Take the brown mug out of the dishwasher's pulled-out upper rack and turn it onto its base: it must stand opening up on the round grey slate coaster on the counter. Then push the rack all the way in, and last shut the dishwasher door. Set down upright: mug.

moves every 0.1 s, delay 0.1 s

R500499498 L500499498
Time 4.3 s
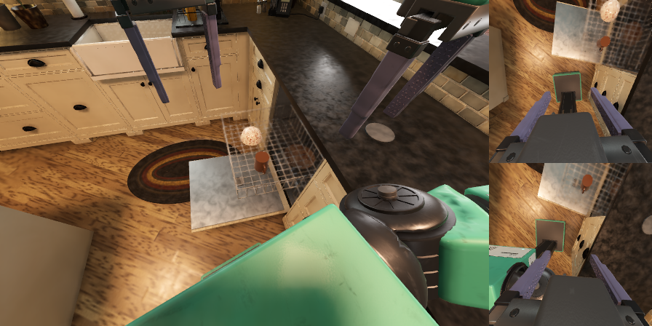C556 R545540292500600500589500545080e594515253 L479541313500600500589500546080e444501250

R502503502501502500500
R506508509503505500500e507510506
R513517520506509501500e511518505
R520528533509514503500e513524497
R525534541511518505500e512527491
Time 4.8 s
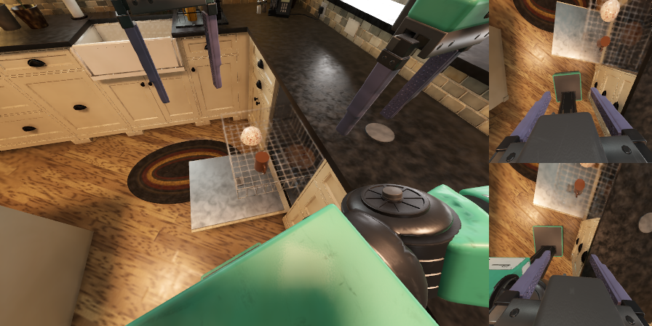C556 R548544298499600505592499538080e597520255 L479541313500600500589500546080e444501251

R527536543511520506500e511529490
R522540541511517506500e508525488
R513544537511512506500
R503549530511506505500e505524490
R493554525511501503500e504523495
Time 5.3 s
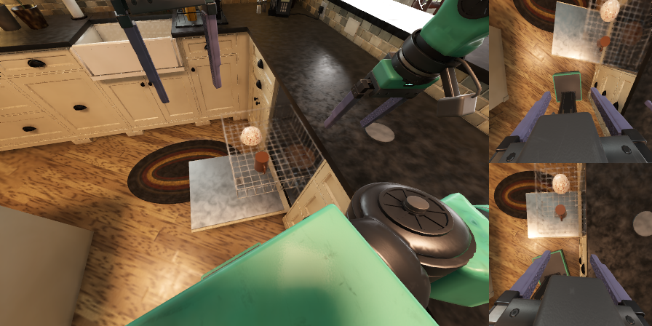C556 R560569322491596526599507508080e602533250 L478541313500600500589501546080e444501250

R486557522510498502500e503515498
R484558520510497502500
R484558520511496502500
R485558519511496502500
R485557519510497502500
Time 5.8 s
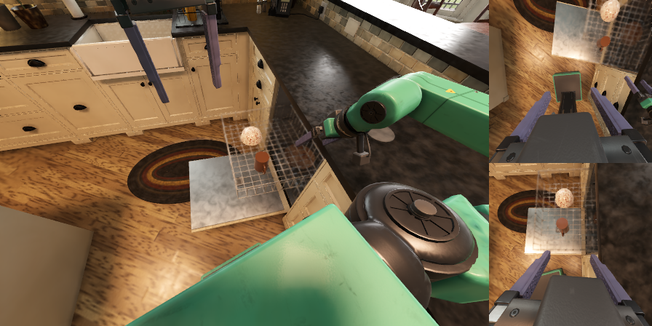C556 R553602335486589543599509514080e604540251 L479541313500600500589501546080e444501250

R484557520509497502500
R482556522507499501500 L499500499
R480555524505501499500
R478553526504502498500
R477552528503503497500
